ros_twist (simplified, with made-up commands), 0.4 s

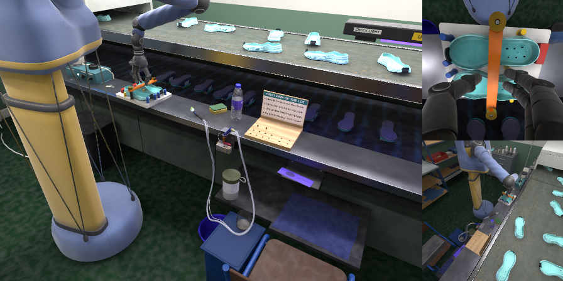R 542 -133 858, 0 0 -100, 32 95 0, 44, tips 0 -34 177, 15 33 178, -15 33 178. Base. Camera -1011 -1080 1562, 80 24 -55, 30 -96 1

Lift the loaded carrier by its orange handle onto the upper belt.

twist: {linear: {x: 0.001, y: 0.003, z: -0.050}, angular: {x: 0.02, y: -0.01, z: 0.02}}
gripper: {position: 0.044}
thumb: {thumb_x: 0.000, thumb_y: 0.000, thumb_z: 0.000}
index: {index_x: 0.000, index_y: 0.000, index_z: 0.000}
middle: {middle_x: 0.000, middle_y: 0.000, middle_z: 0.000}
cmd_vel: {linear: {x: 0.000, y: 0.000}, angular: {z: 0.000}}
